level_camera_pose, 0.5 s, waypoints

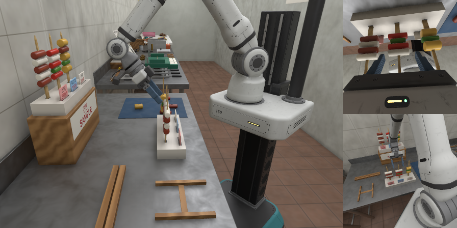R -44 274 809, 63 78 3, -4 0 100, 76. Base. Camera 451, 1 39 92, 100 -1 0
R489569452563578503496500600076 B500500500

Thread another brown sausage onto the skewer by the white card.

R477564466561578484524501597076
